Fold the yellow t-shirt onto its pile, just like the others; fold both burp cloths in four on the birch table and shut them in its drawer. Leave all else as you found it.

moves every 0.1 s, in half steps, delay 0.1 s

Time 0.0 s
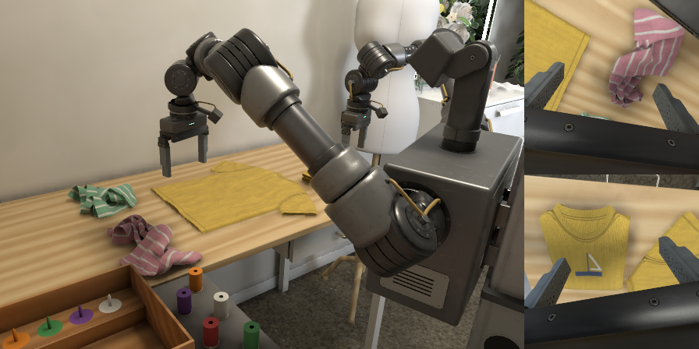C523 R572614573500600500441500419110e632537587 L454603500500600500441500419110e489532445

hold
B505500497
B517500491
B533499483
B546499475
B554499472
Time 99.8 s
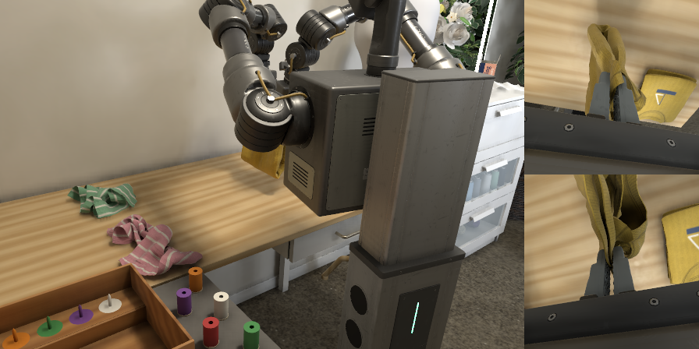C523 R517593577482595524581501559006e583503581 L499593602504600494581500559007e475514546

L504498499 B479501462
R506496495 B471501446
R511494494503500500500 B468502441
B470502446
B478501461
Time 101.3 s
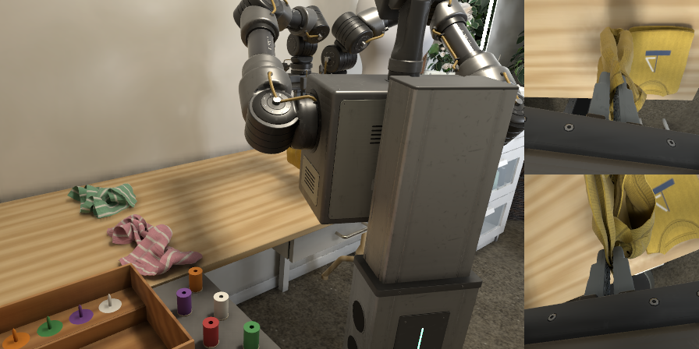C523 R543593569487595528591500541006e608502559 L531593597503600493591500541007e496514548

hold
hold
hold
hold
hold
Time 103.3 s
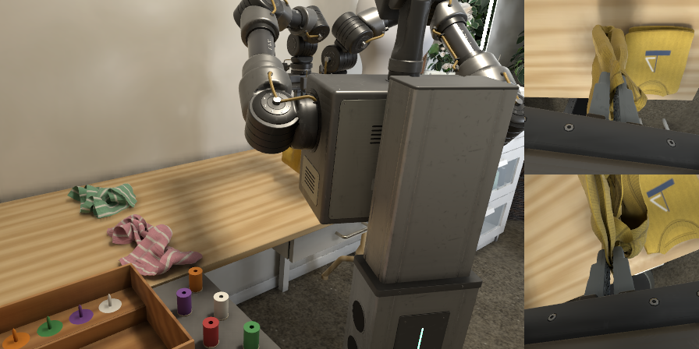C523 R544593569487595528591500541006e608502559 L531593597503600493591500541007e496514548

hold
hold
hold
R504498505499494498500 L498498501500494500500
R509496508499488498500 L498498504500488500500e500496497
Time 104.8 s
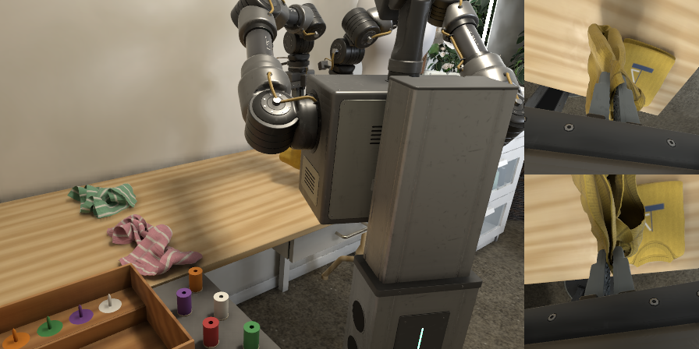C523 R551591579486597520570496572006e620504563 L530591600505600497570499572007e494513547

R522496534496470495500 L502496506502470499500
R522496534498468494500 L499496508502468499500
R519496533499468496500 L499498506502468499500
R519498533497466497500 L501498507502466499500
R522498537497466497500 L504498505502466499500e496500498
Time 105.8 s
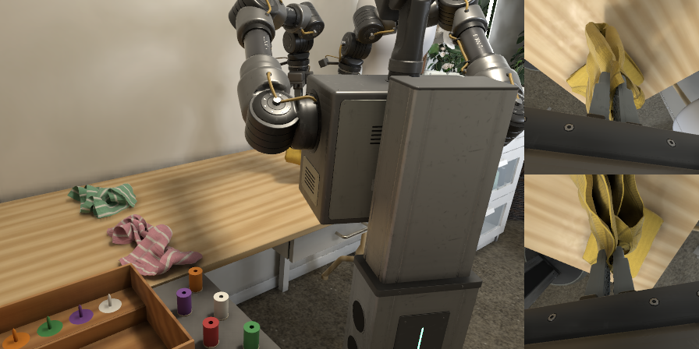C523 R561590596484598507522497598006e629507566 L531590603508600502521496598007e492514548

R515504542497464500500 L511504504500464497500
R514504540498464501500 L512504503500466497500e497504503
R513504538500466500500 L512504503499466496500e499496498
R512504537500466500500 L511504501499466496500
R510506535498466501500 L514506502500466497500
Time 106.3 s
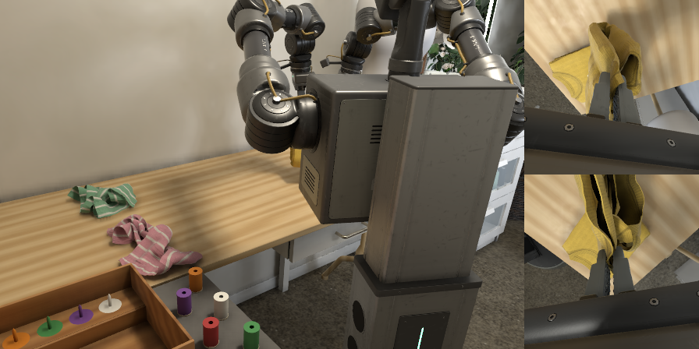C523 R564591606482598500493498600006e627509568 L534591604510599504492496600007e491515548

R510506535498466501500 L514508502500468497500
R508506535498468501500 L515508503499470496500
R509506534498470501500 L515506503499470496500
R507508531500472503500 L514504502499472496500
R505508529500472503500e480522511 L516506500499472496500
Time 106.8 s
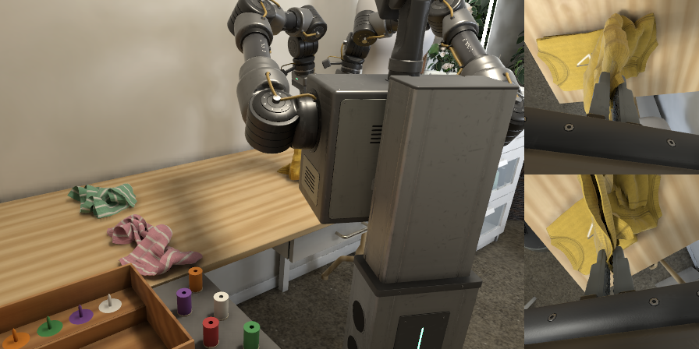C523 R566593614482598494467500595006e622511569 L537593604512599507467497594007e491518550

R504506527500472503500e480526513 L516508500499474496500
R503508526500474503500e477528513 L514508502500474497500
R502508524500476503500 L512506503500476497500
R503508520500478503500 L514506502499478496500e506500501
R502504519500480503500 L514506502499480496500e507496499
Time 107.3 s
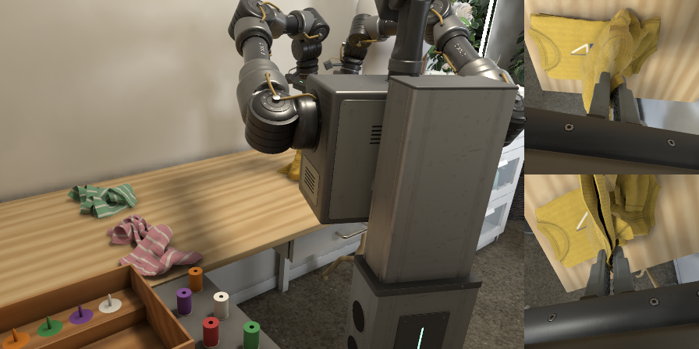C523 R567595620481598489448499586006e617517571 L541595605513599509448499585007e492521551

R501504517500480503500 L513504500500480497500e506494498
R501504517500482503500 L510504500500482497500
R501504514500484503500 L508504501499484498500
hold
R500502503500496500500
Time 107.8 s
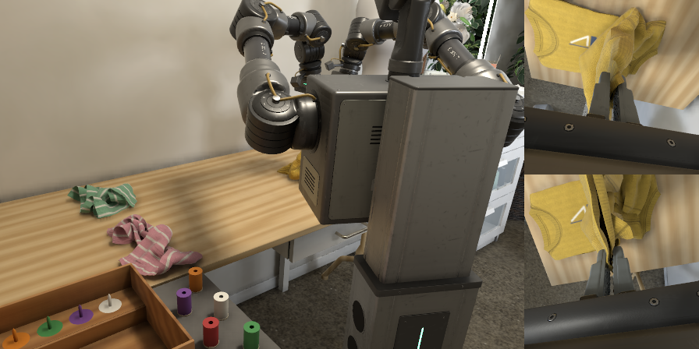C523 R567596624481597486437499578006e613520572 L543596605514599510437501578007e493521551

hold
hold
hold
hold
hold
hold
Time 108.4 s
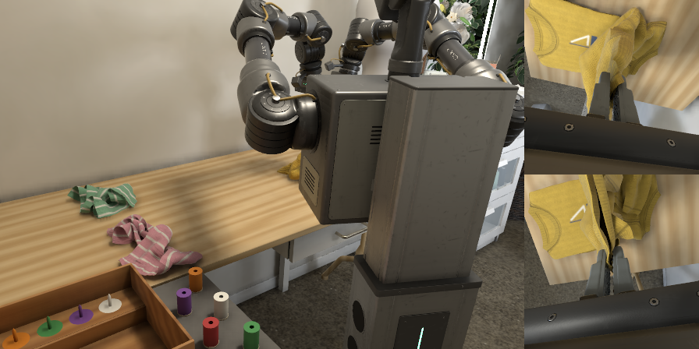C523 R567596624481597486437499578006e613520572 L543596605513599510437501578007e493521551

hold
R505502493 L505502493502500499500
R510506487501500502500 L510506487503498500500
R516510482503500503500 L515510480504498502500
R517510479504500505500 L518510478505500503500
R520512477505500503500 L520514477505500503500
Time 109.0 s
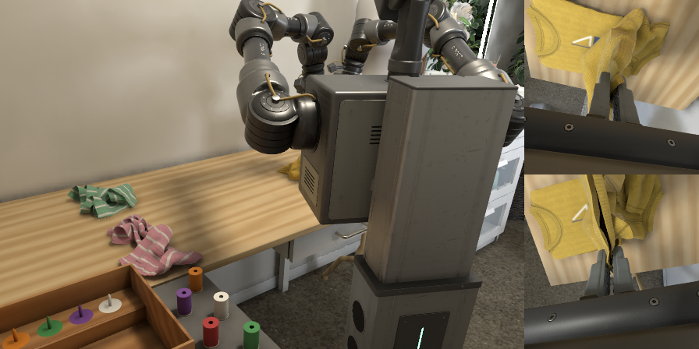C523 R569598621479597487437497578006e620518572 L546598602512598513436498577007e492521551

R520514474505500503500 L520516474505500503500
R522518472505500503500 L522518472505500503500
R523520471507500505500 L523520471505500503500
R526524469507502505500e569506503 L526524469507500502500
R528526467508502504500e572516507 L528526467508498504500
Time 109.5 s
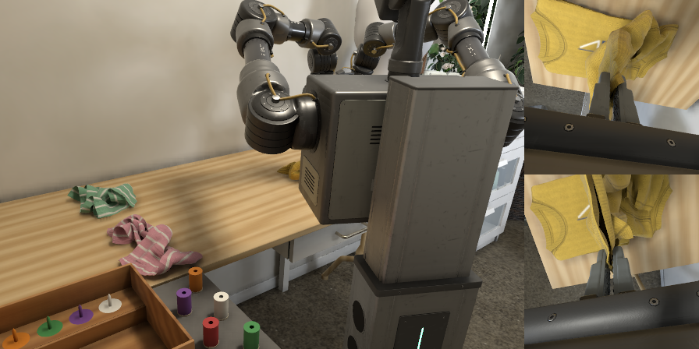C523 R574602615476597493438490578006e635517573 L551602596510598517437493577007e493522552

R527530466508502504500 L527528466508498504500
R527532466508500504500 L527532466507500505500
R527534466508500507500 L527536466507500505500
R527536466508500507500 L528536467509500505500
R527538466508502507500 L528540467509498505500
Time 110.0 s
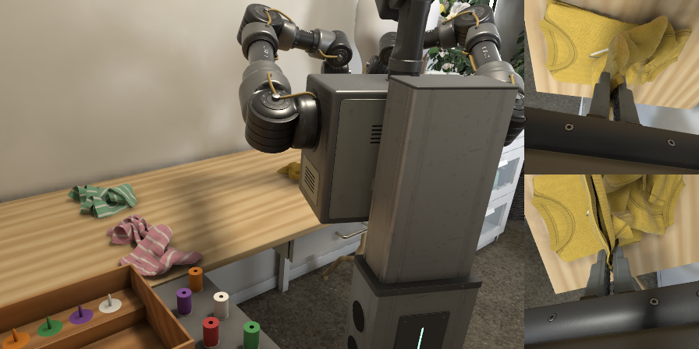C523 R581610607472596500439483577006e650521573 L558610588506597524437485576007e498525554

R525540467509502505500 L525540467509498505500e538512506
R525542470508502504500 L523544468509500505500e542514505
R523544471508500504500 L520544471509500505500
R522546472507500505500 L522546472508500504500
R522546472508500507500 L521546475508498504500
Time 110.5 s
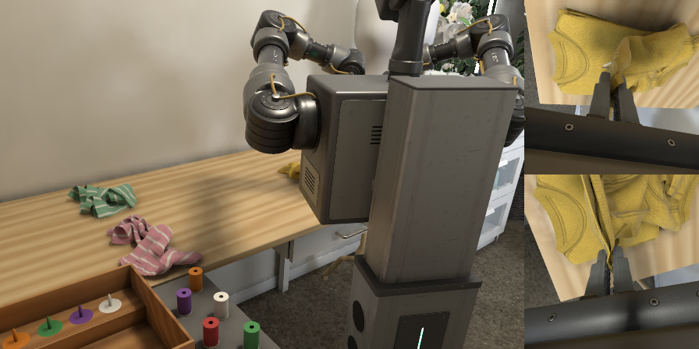C523 R587620600468595506441475577006e661527573 L563621581502595531437477574007e508529555

R521546475508502507500e540540502 L520546477507498505500
R520546477509502505500e542550502 L518546478508498507500
R517544479508502504500e535550502 L518542478508500504500
R515544480507500502500e527542502 L515544480508500504500
R513540484505500503500 L512540483507500505500
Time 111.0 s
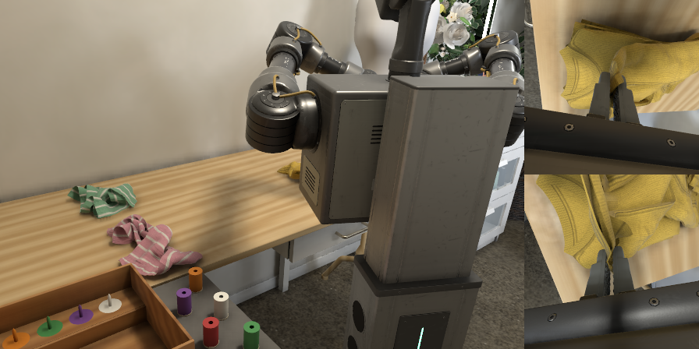C523 R591631594465593513443468575006e669537573 L568631575498593537437470572007e518536557

R512538486505500503500 L510540484505500503500
R510534487505502503500 L510534487505500503500
R508532488505502503500 L510532487505500503500
R507528489505500503500 L507528489
R507524492504500502500 L507522492504500502500
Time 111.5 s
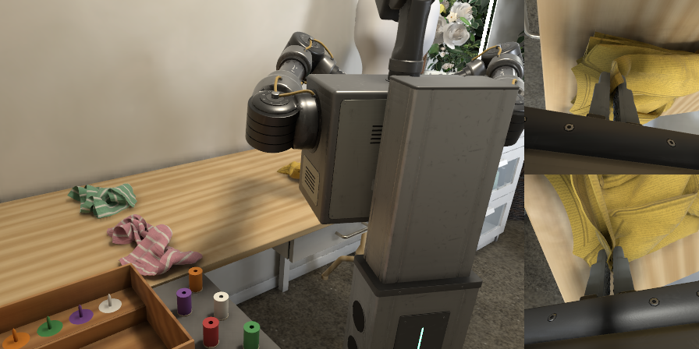C523 R594640591462591517444463574006e673545573 L570640572495591541438465570007e526542557

R505514493e512522498 L502514496
Re507514499
R500500500
hold
hold
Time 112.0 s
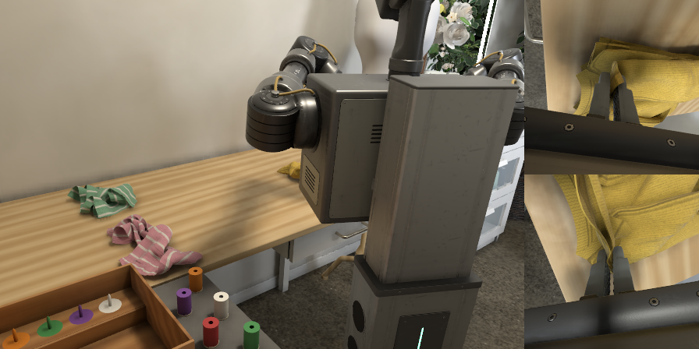C523 R594641591462591518444462574006e675548573 L571642572494591542438464570007e528544557

R502500499500500500503 L503500497500500500503
R503500495500500500512 L503500495500500500511
R505500493 L505500493
R505500493500500500515 L505498493500500500512
R505500493 L505498493
R504500492500500500509 L505500493500500500509
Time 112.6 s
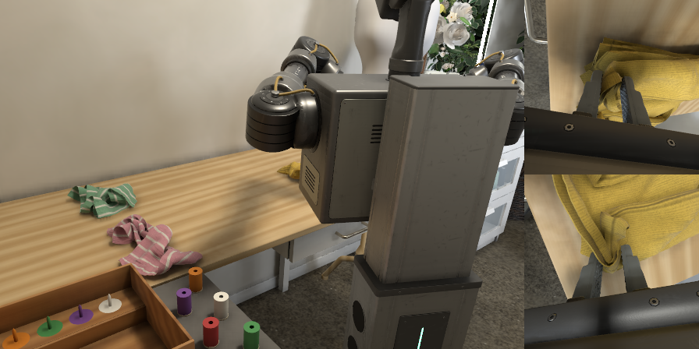C523 R595642590462591518444462574027e676548572 L572642571494591542438464570027e529544556

R504500492 L504500492
R502496493 L505498493
R502486496 L502486496499500498500
R500472500497500500500 L500474500497500497500
R498458504495500497500 L494458502495500497500e473462498
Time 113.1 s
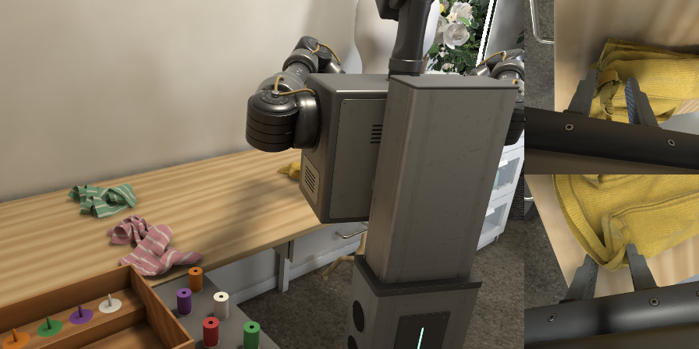C523 R596640588462591518444462574036e677546572 L573640569495591542438464570036e529542556

R495448507492498496500 L493448503493500495500
R493438511491498495500 L488438510492500493500
R491436517491498495500e481444495 L483436514491502495500
R488436527489498493500 L475436520489502493500
R483442534489498493500 L466442525489502493500
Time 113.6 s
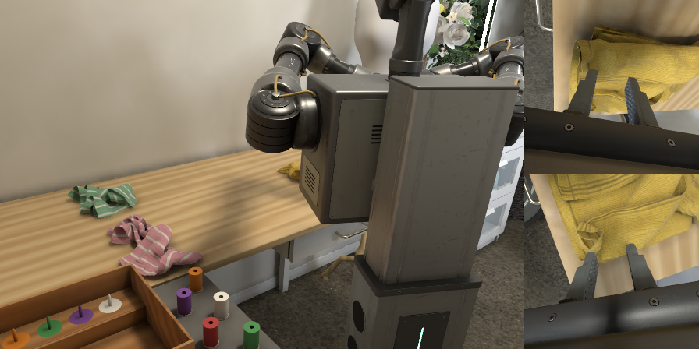C523 R595627591465593511442469576036e673535570 L570627571499593536437471572036e517532556

R480450539488498494500 L460450530491500492500
R477456544489498496500 L457458532491500495500
R479468545491500495500 L455468533491500495500
R479474545492498496500 L458474534492502493500
R483482539495500497500 L463482527493502495500
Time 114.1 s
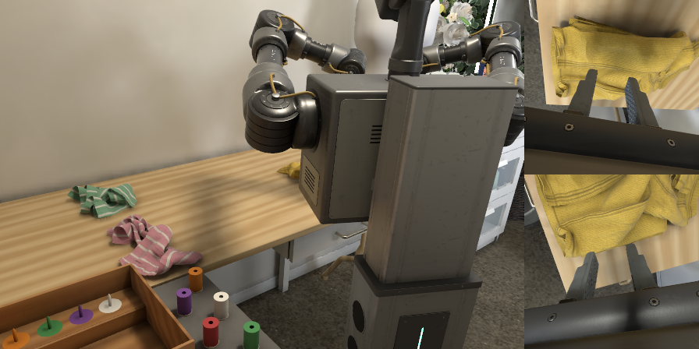C523 R590616601469595502440479577036e663528572 L560616579504596529436480574036e500527555

R485486532496500498500 L469488522
L483494514497500500500
R498498507
hold
hold
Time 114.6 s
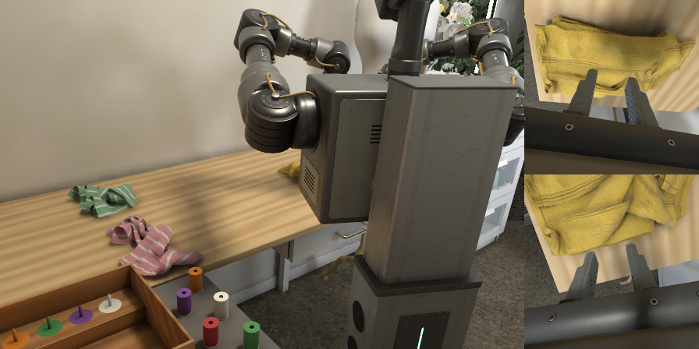C523 R588614606470595500440482578036e659528574 L555614583506596526436484576036e495527554

hold
B504500502
B514500508
B524500515
B525500517
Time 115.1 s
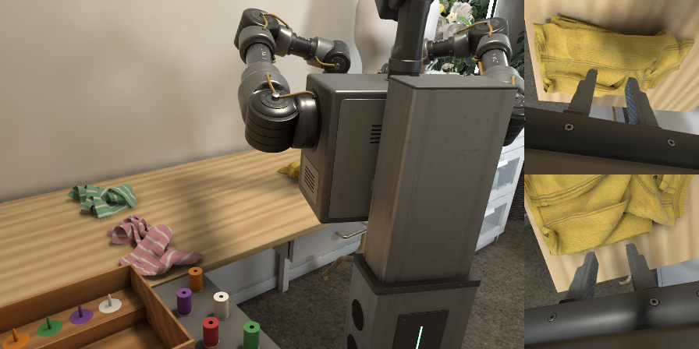C523 R586613609470595500440481577036e657528580 L554614585506596526436483575036e493527559

B514500513
hold
hold
L506490482503500500500
hold
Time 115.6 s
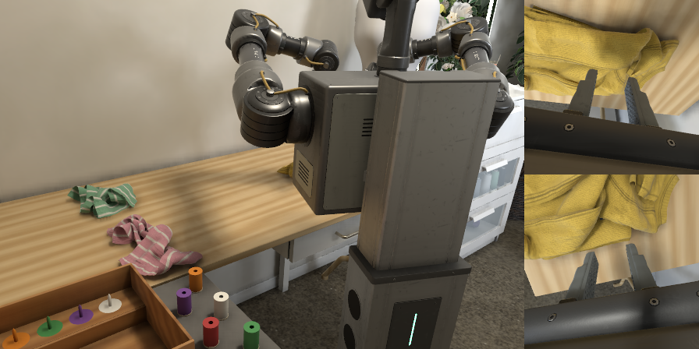C523 R580614615470595499437481575036e653528585 L549614590505596526433484573036e489527560

hold
hold
hold
L501496494
hold
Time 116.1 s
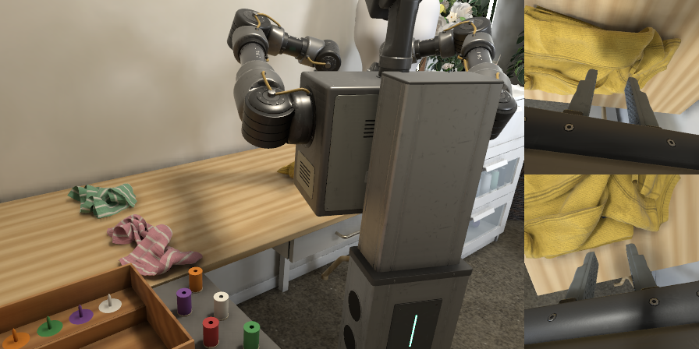C523 R581614615470595499437481576036e653528585 L549614591505596526434484573036e490527560

hold
hold
R493502508499502498500 L490502510
R486504514497506500503 L484504518497500500500
R479508522496508498500 L474508528496498498500
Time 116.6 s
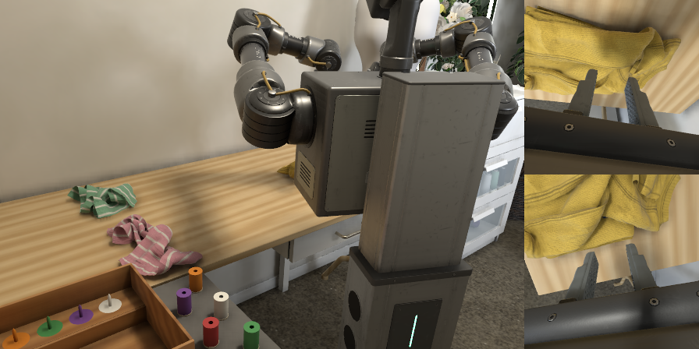C523 R580614616471596499438482576036e652528586 L549614591505596526434484573036e489528560

R473512527496510498505 L470512537495498497500
R471516531495510497500 L465514543
R468518533495512497500 L464516544496500498503
R468520533495512497500 L462520546494500499500
R466524535494512499505 L462524548493498498500
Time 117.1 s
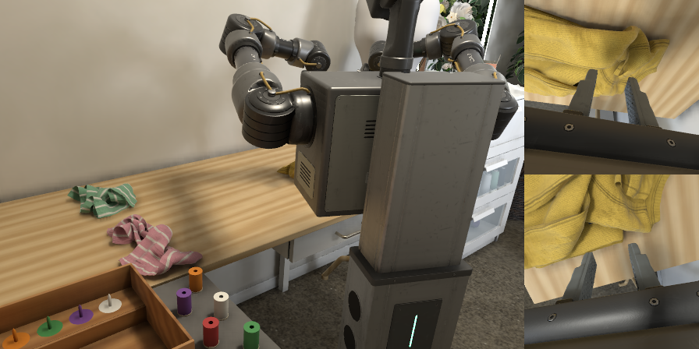C523 R574618623472596497444487582041e640532589 L541618600507597522433488573036e483533561

R468528536494512499500 L460528550493498498500
R468534536495514497500 L462532548493498498500
R468536531495514497500 L466536547e501524507
R468538528495514497504 L468538543496498498500
R472540525495514497500 L473540540496498498500
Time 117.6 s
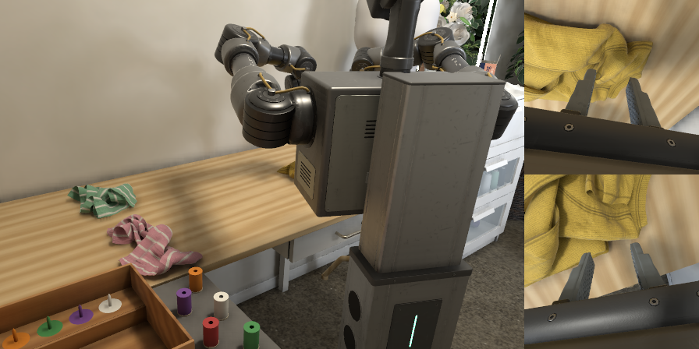C523 R566625631474596495453492588050e627539592 L532625612508598517432493573039e482539563

R475542523495514497500 L476540537493498498500
R478542520495512497500 L478542533
R483542517496512498504 L483540529494498499500
R484538513496510498500 L486538524496498498500
R488534510497510497500 L491534520496500498500
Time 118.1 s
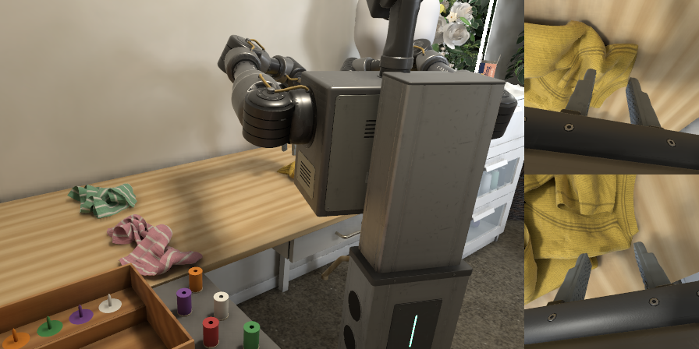C523 R560635636476597493463497593054e615548593 L526635620509599512431498572039e485547565

R488530507497510497500 L491530515496500498500
R489524506497508497500 L492524512
R494514502 L495514507
R498506501500502500500 L500506503
hold
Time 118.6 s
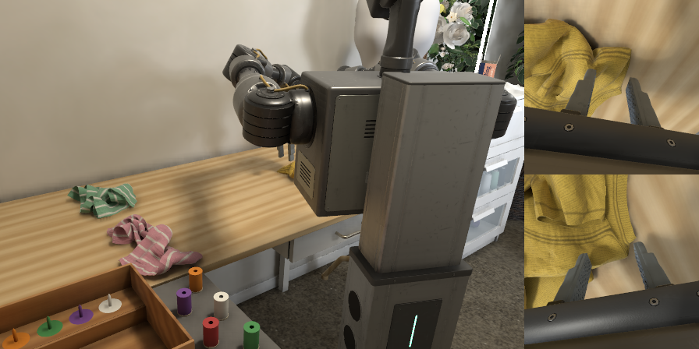C523 R558641637477597492468500595054e610553592 L525641623510599510431500572039e487552566

hold
hold
R500502500 L498502501
R500506500 L498506501
R500514500 L497514500
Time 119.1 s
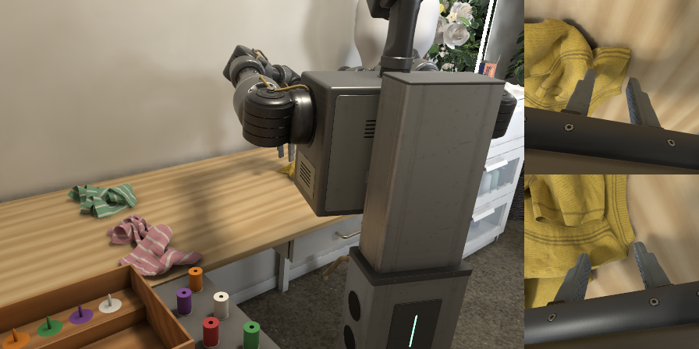C523 R558641637477597493469500595054e610553592 L525641623510599510431500572039e487552566

R500520503 L497522500498498501500
R498528504 L496530501
R498532504500500500497 L497532503500500500497
R497534503 L497534503500500500500
R498532501 L497534503
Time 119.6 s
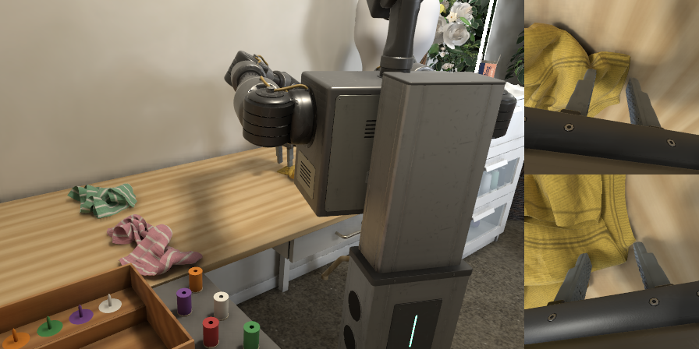C523 R558648638477597492469500595051e608558592 L524648624510599510430500572039e488557567

R498528501 L498532501
R500524503 L497526503
R500518503 L498518501
R498514501500500500497 L497512500500500500497
R500508500500500500509 L497508500500500500508
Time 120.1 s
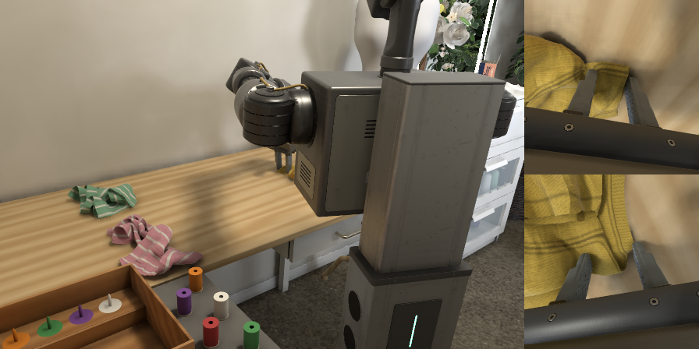C523 R557652638477597492469500595051e606562592 L524653624510599509430501571033e490561567

hold
R500508503
L498508501
hold
hold
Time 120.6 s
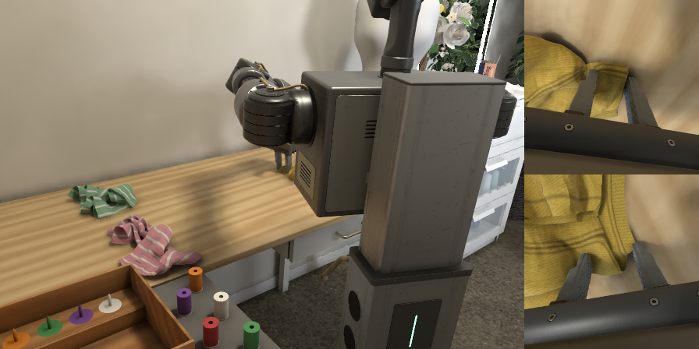C523 R557653638477597492469500595050e606563592 L524653624511599509430501571034e489561567

hold
R500508500500500500492 L500508500500500503495
R500506497500500500490 L500508500501500502490
R502506496500500500490 L502508499501500502490
R502506496502500499490 L500508497500500500492
R502508496502500499490
R502508496500500500490 L500508500498500501496
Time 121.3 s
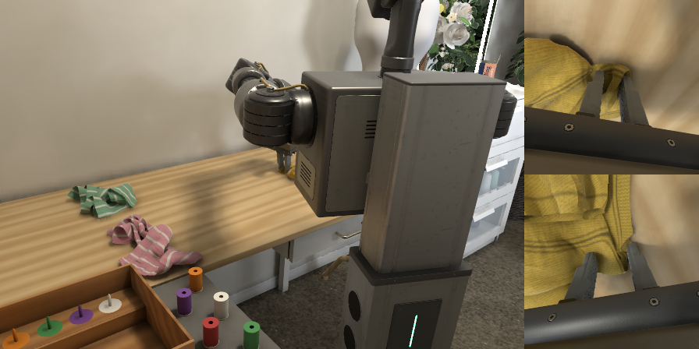C523 R558653637478597492469501595031e607562592 L524653624511599509430501572020e489561567

R502506496501500502493 L502508499
R503508497501500502490 L502508499500500503495
R503508497 L502508499
R502508499500500500494 L500508500501500502497
R502508496 L502508499
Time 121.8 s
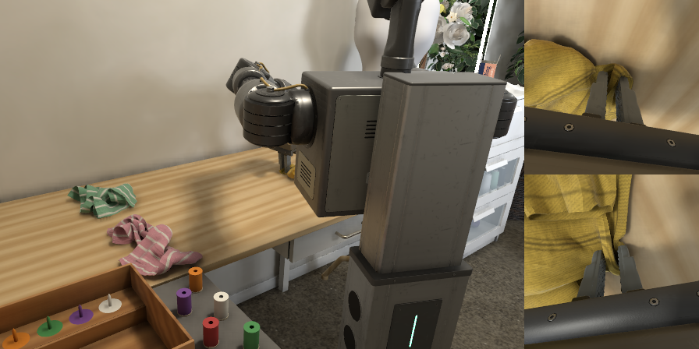C523 R558653636477597492469500595013e610561593 L525653623510599509430500572010e489561567

R502508496500500500495 L502508499500498500497
R503508495 L502508499
R503508495 L502508499
R503508495 L503508497
R503508495499500498500 L503508497
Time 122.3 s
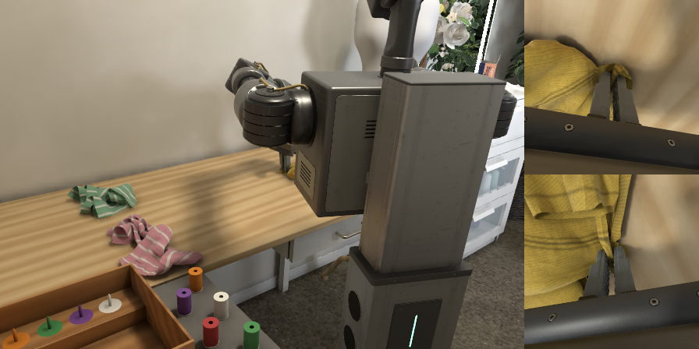C523 R559653635477597493469499595008e612560593 L525653623510599510430500571006e489561567

hold
R502508496
hold
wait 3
R500504500500498500500 L500504500501502502500e502494499
R497498503504498502500 L498498501e500488500
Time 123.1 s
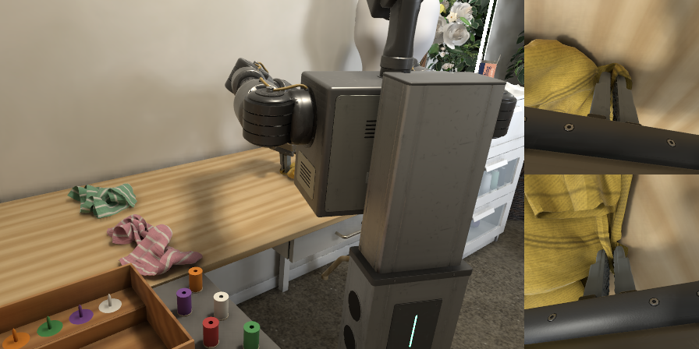C523 R559653634477597493468500595008e612560593 L525653623510599510430500571006e489560567

R495492507507496502500 L497494503503502503500
R493488511508496504500 L494488505504502505500
R490484513508494504500 L491484505507502505500
R488482514509492505500 L488480507507502505500
R485480517511492504495 L486480508507500505495
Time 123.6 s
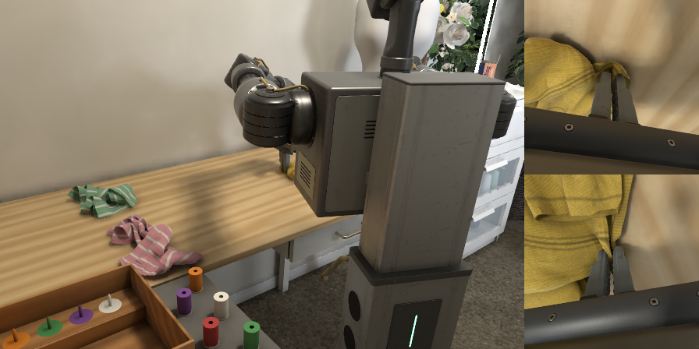C523 R557650637474597498464493593006e613558593 L524650624507599513431495572004e488557566

R485480520512492506500 L486480511508502507500
R482482522514492504500 L484484513508502507500
R482486525515490506500 L480484513508502507500
R478488528515490506500 L478486515511502507500
R478490530515490506500 L477488516511502507500
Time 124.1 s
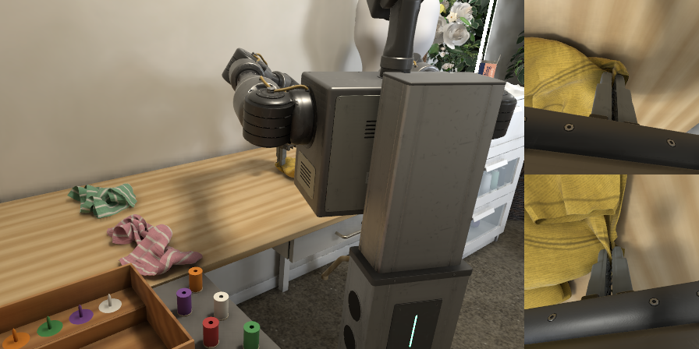C523 R553646642470595506458481589004e613556593 L519646627502598520433487573003e486553566

R477490532515492506500 L478492518509502508500
R475494530512492506500 L478494518508502507500
R475496530512492506500 L477496519508502507500
R475498530512490506500 L477498519508502507500
R477500532514492504500 L475500517508502507500
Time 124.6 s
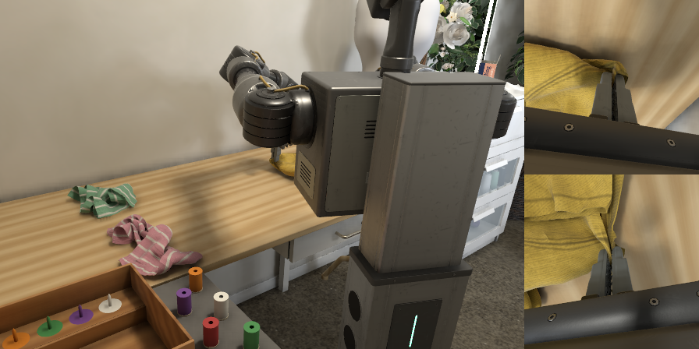C523 R547644650465593514453470583004e609558592 L514645631497596526435478573003e485552566

R477502532512492506500 L478500518508502507500
R478502528511494504500 L480502516507502505500
R480502523511494504500 L481502515507502505500
R483502521508496504500 L483504511505502503500
R487502518507496502500 L486504508
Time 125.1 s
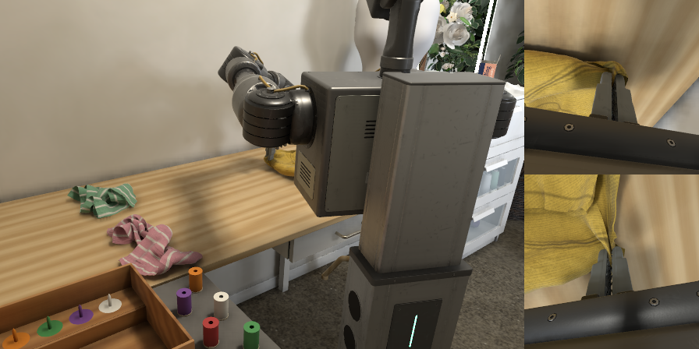C523 R542645656461590519450462578004e604562591 L509645635493595532437471572003e484553565

R492502512 L492502506501500502500
L497500503501500502500
L500500500
hold
hold
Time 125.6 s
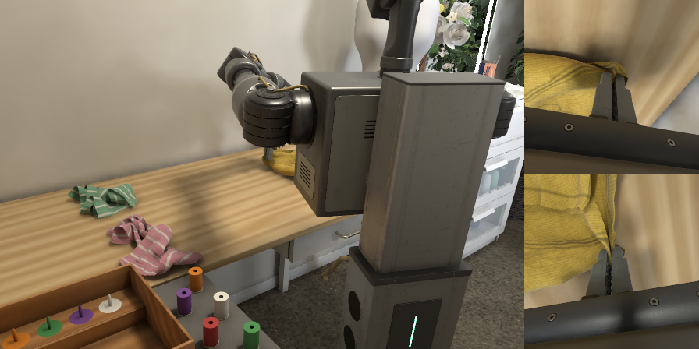C523 R541645657460590520449460576004e602564591 L508645635493594532438470572003e484553565

hold
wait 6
R498504501 L500504500
R500510503 L503510500
R498514504 L503516500
R499516506 L503518503
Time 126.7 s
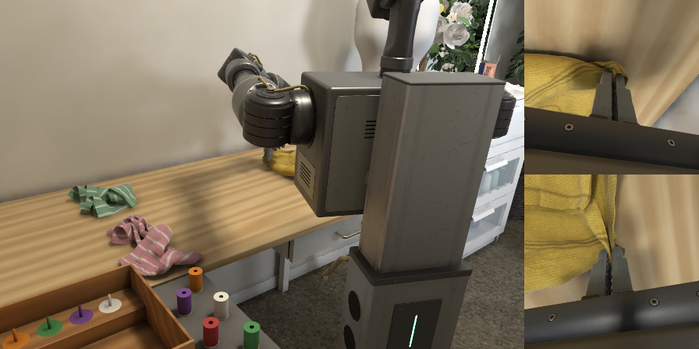C523 R541647658460590520449460576004e601565590 L508647635493594532438470572003e484555566

R498514504 L501516502
R500512503501500502510 L501514502500500500510
R500506503501500502505 L501508502500500500506
hold
hold
